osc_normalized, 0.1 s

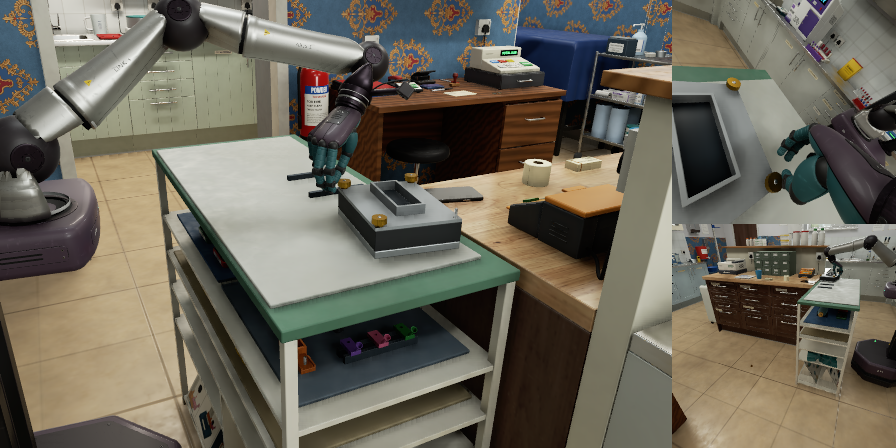R 586 -74 942, -1 -1 -100, -83 -55 1, 16, tips 5 42 118, 24 73 126, 7 72 125, -10 40 63, -21 40 57. Base. Camera 236 -1029 1294, 31 86 -40, 94 -34 2

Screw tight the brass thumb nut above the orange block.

[-0.003, 0.001, 0.002, 0.000, 0.000, 0.000, -0.23, 0.019, -0.028, -0.003, 0.000, 0.000, 0.000, 0.000, 0.000, 0.000, 0.000, 0.000, 0.006, 0.000, 0.000, 0.000, 0.000, 0.000, 0.000]
